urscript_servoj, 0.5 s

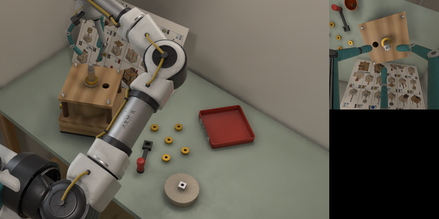R joints 120 7 -85 85 112 -100 14, 563 111 312, 0 0 -100, 39 92 -1, 62, tips 0 -37 199, 32 19 199, -33 19 200. Torso joints 257. Camera -316 -581 1272, 61 30 -74, 50 -86 7
servoj([2.0865, 0.1229, -1.4774, 1.4903, 1.9549, -1.7405, 0.2453])
rq_move(165)
set_thumb([0.000, -0.037, 0.199])
set_index([0.032, 0.019, 0.199])
set_middle([-0.033, 0.019, 0.200])
set_torso([0.257])

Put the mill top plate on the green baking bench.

servoj([2.0562, 0.1189, -1.4993, 1.5264, 1.9300, -1.6960, 0.2704])
set_thumb([0.000, -0.038, 0.199])
set_index([0.033, 0.019, 0.199])
